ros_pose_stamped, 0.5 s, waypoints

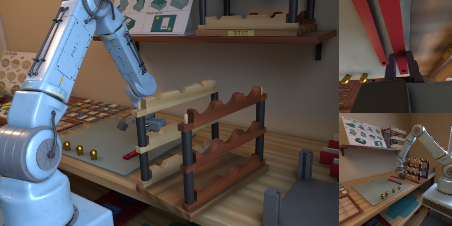R 510 76 59, 1 -1 -100, 10 -100 1, 21. Camera -258 -655 492, 74 60 -30, 61 -79 -6
pose: {position: {x: 0.5095, y: 0.0763, z: 0.0595}, orientation: {x: 0.999, y: 0.048, z: 0.003, w: 0.003}}
gripper: {position: 0.0206}

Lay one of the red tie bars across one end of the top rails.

pose: {position: {x: 0.5302, y: 0.0232, z: 0.2373}, orientation: {x: 0.958, y: 0.285, z: 0.000, w: 0.004}}
gripper: {position: 0.0000}
